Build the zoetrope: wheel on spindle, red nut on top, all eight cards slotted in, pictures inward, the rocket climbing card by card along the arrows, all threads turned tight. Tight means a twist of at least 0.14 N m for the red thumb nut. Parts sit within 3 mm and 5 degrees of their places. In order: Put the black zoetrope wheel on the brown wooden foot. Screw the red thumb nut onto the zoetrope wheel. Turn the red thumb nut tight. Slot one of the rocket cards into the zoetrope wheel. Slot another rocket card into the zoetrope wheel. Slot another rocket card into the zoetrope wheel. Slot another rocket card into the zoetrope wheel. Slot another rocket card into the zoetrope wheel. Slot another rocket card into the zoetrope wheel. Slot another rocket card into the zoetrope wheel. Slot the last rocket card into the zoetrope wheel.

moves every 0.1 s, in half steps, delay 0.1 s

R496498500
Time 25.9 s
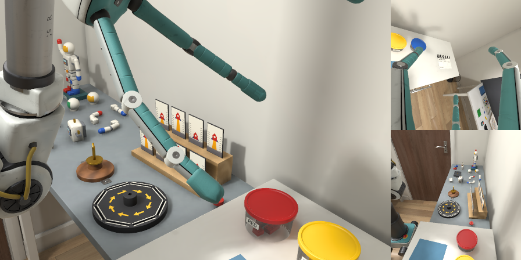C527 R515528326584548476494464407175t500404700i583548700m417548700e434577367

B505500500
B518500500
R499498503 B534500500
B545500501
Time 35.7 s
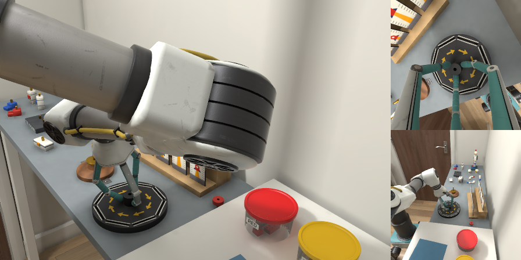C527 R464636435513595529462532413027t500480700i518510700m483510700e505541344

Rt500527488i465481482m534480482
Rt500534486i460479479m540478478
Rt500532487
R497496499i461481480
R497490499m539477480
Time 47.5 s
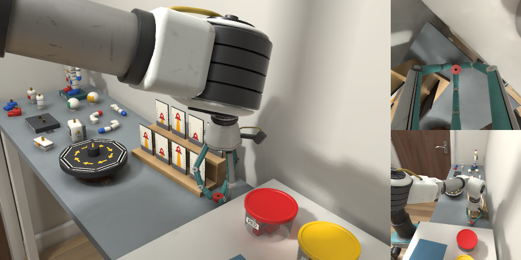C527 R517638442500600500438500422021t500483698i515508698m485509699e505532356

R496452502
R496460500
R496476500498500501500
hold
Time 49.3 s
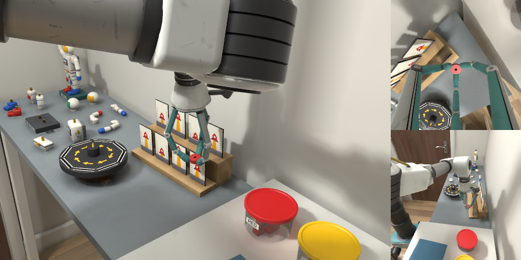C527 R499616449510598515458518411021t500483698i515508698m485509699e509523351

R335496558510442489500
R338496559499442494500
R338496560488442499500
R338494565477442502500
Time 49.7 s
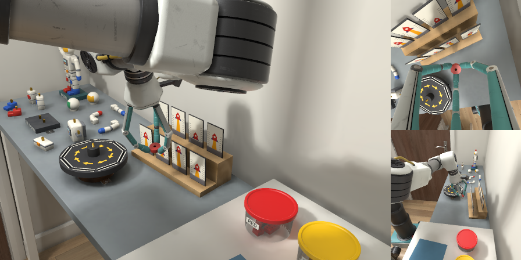C527 R474615458511596525488527404021t500483698i515508698m485509699e506526360

R341494566469442506500
R349494564463444506500
R362496558463448506500
R392508544469460506500
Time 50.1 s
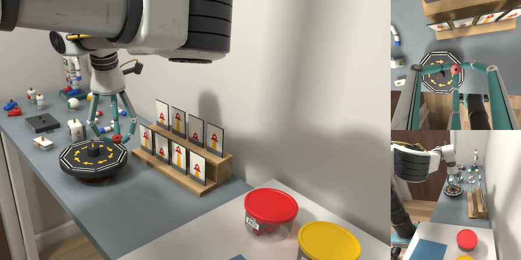C527 R450615468503599514518513403021t500483698i515508698m485509699e495523382

R425518529479474503500e432500572
R460518514
R482512504
hold
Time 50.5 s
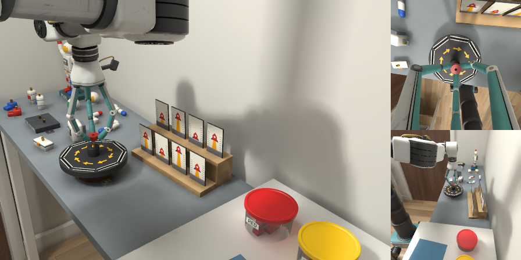C527 R436617473500600500535500406021t500483698i515508698m485509699e483523396

Rt500514496i479489491m520487491
hold
hold
hold
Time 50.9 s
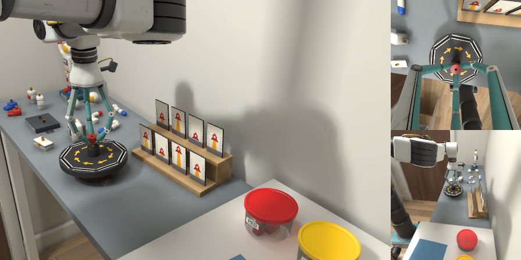C527 R435618473500600500535500406021t500483698i514509698m485508699e482523397

R498502501i480489492m522489491
R498504501
R498506501
R496506502
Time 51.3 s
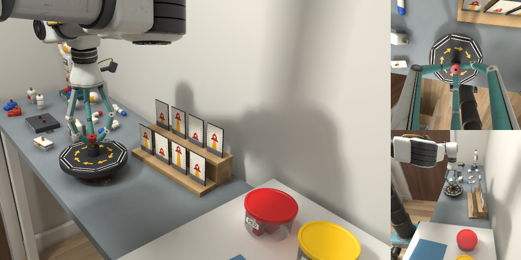C527 R435618473500600500535500406021t500483698i514509698m485508699e482523397

R496508500
R496508500
R497508499
R497506499
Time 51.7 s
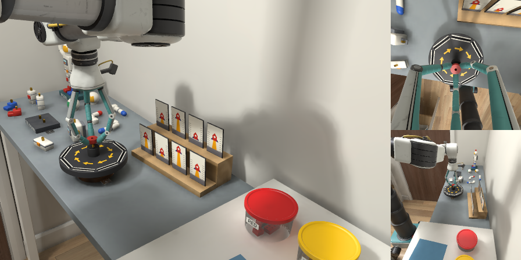C527 R435620473500600500535500406021t500483698i514509698m485508699e482524397

R497506499i481488492
hold
hold
R496502502500534500500
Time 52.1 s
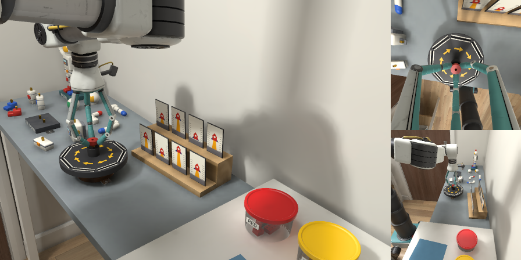C527 R435621473500600500535500406021t500483698i515508698m485509699e481524397

R496502502500570500500
R496502500500612500500
R497502499500638500500t500513496i478489492m519487492e499524494
R498502501500654500500
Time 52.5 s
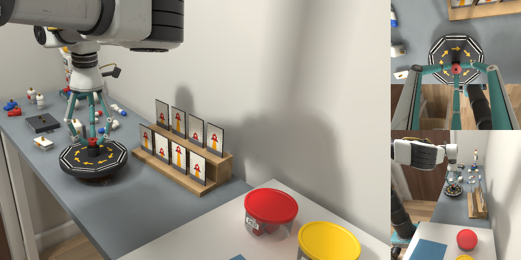C527 R435621473500600500509500400021t500483698i516508698m487510698e481526396

R498502501500662500500
R497502499500666500500
R497502499498668501500i477490491m518486492
R497502499498668501500e494534492
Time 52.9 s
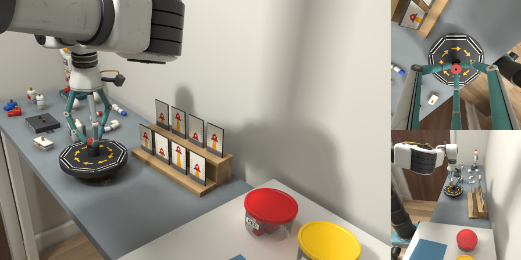C527 R435621473500600501433500425021t500483698i516508698m487510698e481530395

R497502499498668501500
R497502499499668498500
R497502499499668498500
R497502499500668500500
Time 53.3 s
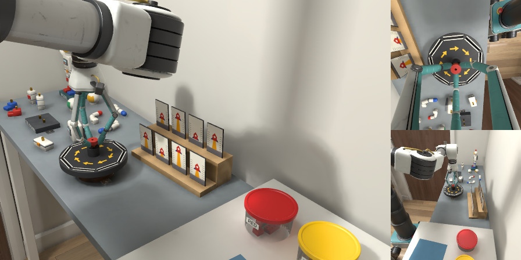C527 R435621473500600500400500503021t500482698i515508698m486508698e480536394

R497502499500668500500e488542488
R497502499500668500500t500515496i479491492
R497502499500668500500
R497502499500668500500
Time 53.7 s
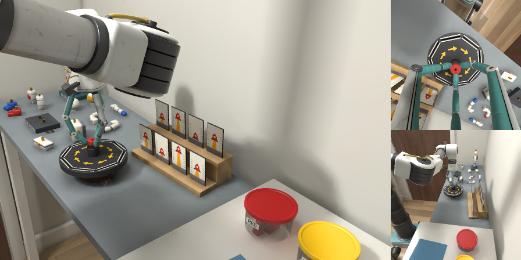C527 R435621473500600500439500579021t500482698i515508698m485508698e478542392

R497502499500668500500e479548488
R497502499500668500500
R497502499500668500500
R497502499500668500500e470552488
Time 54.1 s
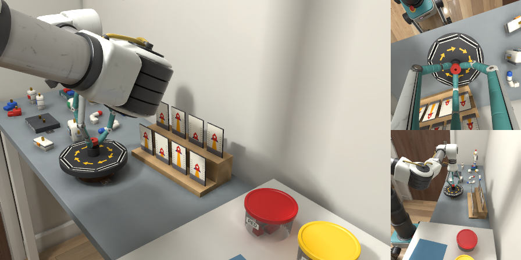C527 R435621473500600500522500598021t500482698i514508698m485508698e475549390

R497502499500668500500
R496502500500668500500
R496502500500666500500e457554489
R497502499500654500500
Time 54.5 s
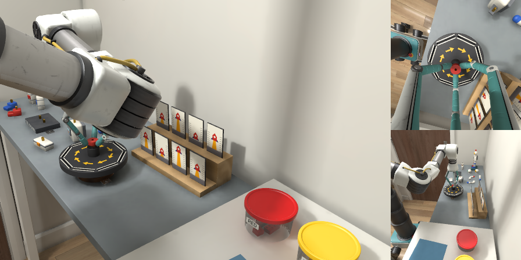C527 R435621473500600500593500536021t500483698i514509698m485508698e468559388

R497502499499628498500t500510497i485491495m516491494
R497502499499560498500t500503499i495497498m506497498
R497502499499484498500t500499500i501500500m499500500e507492501
R497502499500414500500t500498500i501501500
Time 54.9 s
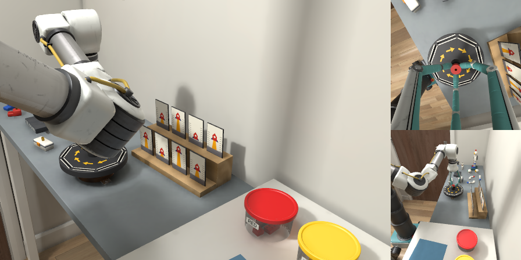C527 R435621473500600500598500479022t500483698i515509698m485509698e464564387

R497502499500368500500t500498500i501501500m498500500
R497500499500346500500t500498500i501500500e546446509
R497498499500336500500
R497498499500332500500
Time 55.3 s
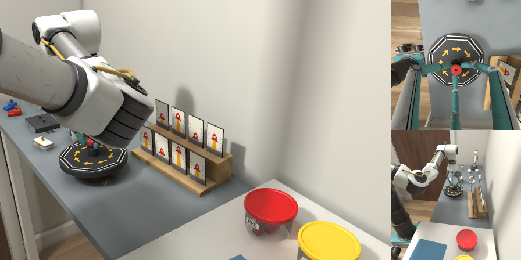C527 R435621473500600500595500532027t500480698i517511698m482509699e469559388

R499498498500332500500
R497498499500332500500
R498498501500332500500t500499500i501500500m499501500e528444513
R498498501498330501500
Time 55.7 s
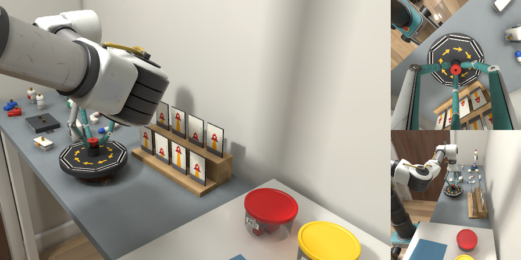C527 R435621473500600500535500594028t500480698i517511698m482510699e475551390

R500498500498330501500t500498501i502501501
R499498498498330501500m499501501
R497498499500330500500i502501501
R497498499500332500500t500499500
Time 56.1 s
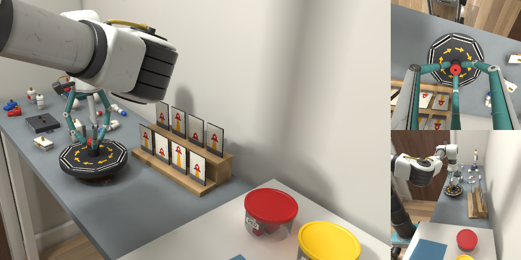C527 R435621473500600500449500586031t500477699i519511699m480511699e478543392

R497498499500332500500e512456512
R497498499500332500500
R498498501500330500500
R497498499500330500500
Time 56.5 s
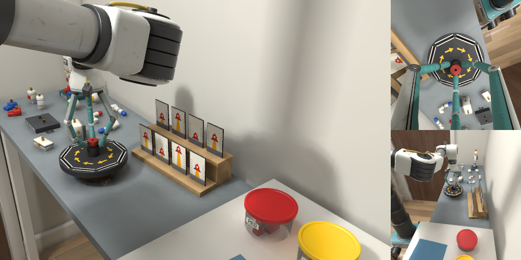C527 R435621473500600500401500514033t500477699i520512700m480511700e480536393

R497498499500330500500e505462511
R497498499500330500500
R497498499500330500500
R497498499500330500500
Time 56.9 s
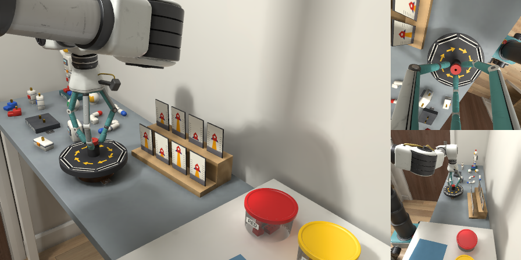C527 R435621473500600500427500432033t500476699i520512700m480511700e481531395

R497498499500334500500t500502500i498498500m503499500
R498498501500346500500t500504500i496497500m505498500e503472505
R496498502500372500500t500504500i496497500m505497500
R496498500500440500500t500504500i495498500m505497500
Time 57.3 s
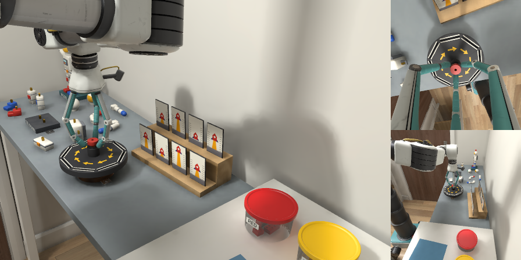C527 R435621473500600500506500400029t500479699i518510700m482510700e481526396

R496498500500518500500t500504500i496498500m501499500
R497498499500588500500t500501500i499499499m502499499
R497500499500632500500t500506498i490494496m510494496e501520493
R497498499500654500500t500511496i482491493m517490493
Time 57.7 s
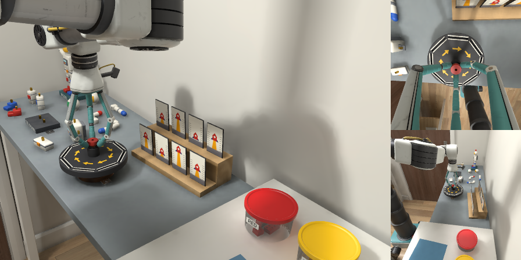C527 R435621473500600500509500400025t500481700i517509700m484509700e481527396

R498498501500664500500t500512496m516489494
R498498501500668500500t500512496i482492494
R497498499500670500500
R497498499499670498500t500512496i481491493m516489494e494532492
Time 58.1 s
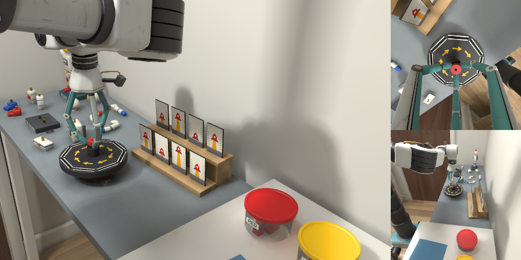C527 R435621473500600500439500420022t500482699i516508699m486509699e481530395

R497498499499670498500m517489493
R497498499499670498500t500513496i481491493m518489493
R497498499500670500500m519489493
R497498499500670500500t500514495i481490492m519489492e490538489
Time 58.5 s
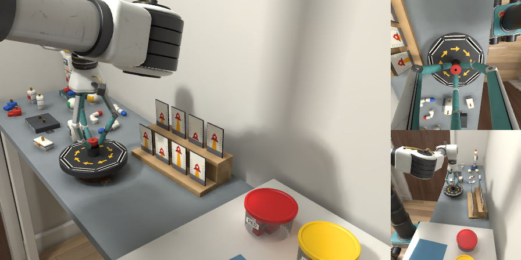C527 R435621473500600500400500498022t500482699i515509699m485508699e480535394

R497498499500670500500i480490492m520489492
R497498499500668500500m520488492
R496498500500668500500t500515495i478489491m522487491
R497498499500670500500e482544491
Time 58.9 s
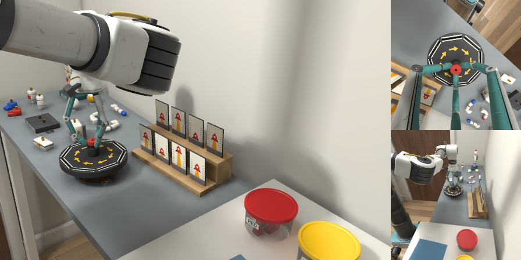C527 R435622473500600500436500576021t500483698i515509699m485508699e479541392

R496498500500670500500t500516494i477488490m523486490
R496498500499670498500m523487490
R496498500499670498500t500516495
R496498500500670500500e469550490
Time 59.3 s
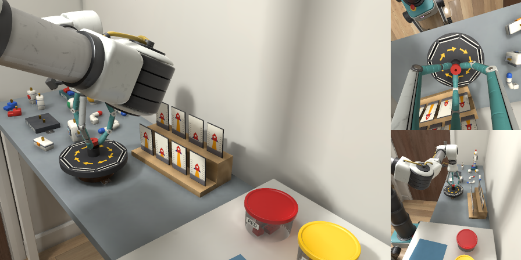C527 R435622473500600500519500598021t500483698i514509699m485508699e476549390

R496498500500670500500
R497498499500670500500
R497498499500666500500e460552490
R497498499500654500500
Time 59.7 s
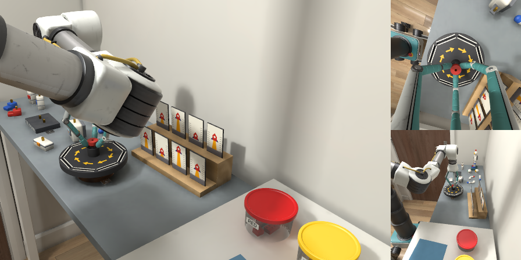C527 R435622473500600500589500546021t500483698i514509699m485508699e471557388

R496498500500634500500
R496496500499594498500
R496498500499554498500
hold
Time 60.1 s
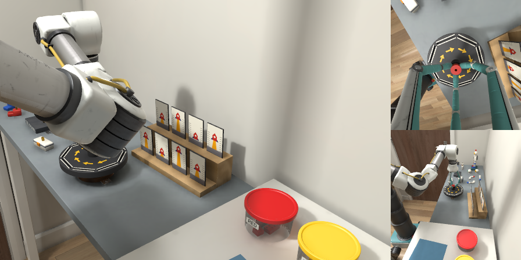C527 R435622473499600500597501474021t500483698i515509699m485508699e464564387

hold
hold
hold
R497496499500466500500t500512496i483490493m518489493
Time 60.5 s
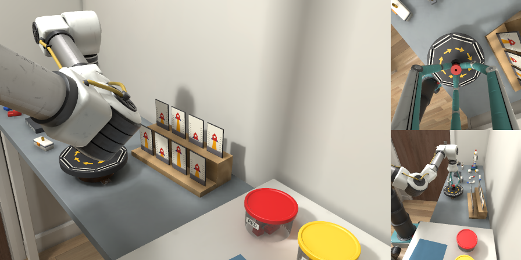C527 R435622473500600500594500465021t500483698i515509699m485509699e463565387

R497496499500428500500t500504499i494497498m506496498e530472503
R497496499500386500500t500499500i501500500m500501500
R497496499500358500500t500499500m499501500
R497496499501342502500t500498500i502500500m499501500e546444509
